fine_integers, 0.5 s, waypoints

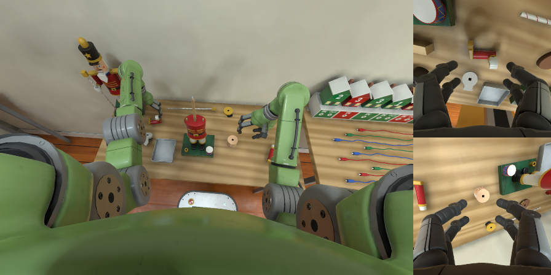R 425 -151 194, 2 29 -96, 15 95 29, 52, tips 18 -34 146, 18 34 146, -18 34 146, -18 -35 146. L 537 346 94, -17 -4 -98, 24 -97 0, 88, tips 18 52 147, 18 -52 147, -18 -51 147, -18 51 147. Base. Camera 94 6 797, 43 3 -90, 8 -100 0
42543,-15130,19381,-2425,-30927,-4600,5223,1832,-3439,14620,1842,3384,14611,-1842,3382,14639,-1842,-3453,14622,53724,34632,9394,30885,3697,-2689,8835,1831,5190,14698,1842,-5245,14681,-1842,-5147,14676,-1842,5128,14650,0,0,0

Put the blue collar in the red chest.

41682,-21325,16202,-11193,-28586,96,5253,1832,-3385,14634,1842,3378,14626,-1842,3334,14653,-1842,-3482,14626,53751,34636,9400,30887,3698,-2691,8852,1832,5204,14697,1842,-5214,14683,-1842,-5141,14636,-1842,5155,14649,-10,13,-2
